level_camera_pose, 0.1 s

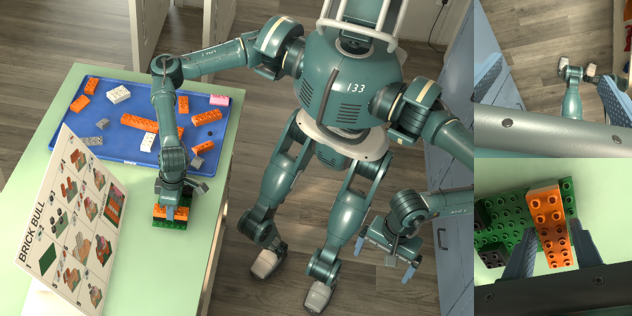R -83 1286 976, -2 100 2, -10 2 -99, 38. L 416 1114 718, 0 100 0, -83 0 56, 110. Base. Camera 1335, 6 74 68, 100 -8 0
R479822494498600502490502401038 L604779429500600500417500556110 B500500500

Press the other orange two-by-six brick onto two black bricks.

R479818494
